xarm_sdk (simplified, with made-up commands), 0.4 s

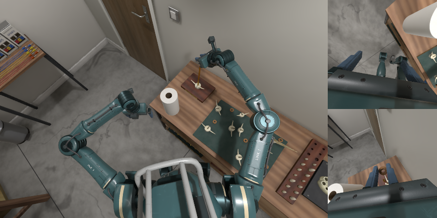R 728 -110 311, 61 43 -67, 58 -82 0, 23. L 418 214 252, 0 0 -100, 0 -100 0, 110. Base. Camera 146 -31 1032, 36 14 -92, 3 -99 -14
right.set_servo_cartesian([727.7, -109.7, 310.5, 179.9, -48.2, 35.3])
right.set_gripper_position(179)
left.set_servo_cartesian([418.2, 214.3, 252.2, 180.0, 0.0, 0.0])
left.set_gripper_position(850)
base.move(0.0, 0.0, 0.0)

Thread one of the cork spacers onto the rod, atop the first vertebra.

right.set_servo_cartesian([730.5, -110.1, 292.7, 179.7, -48.5, 35.2])
right.set_gripper_position(133)
left.set_servo_cartesian([418.2, 214.1, 252.3, 180.0, 0.0, 0.0])
base.move(-0.1, 0.2, 0.0)
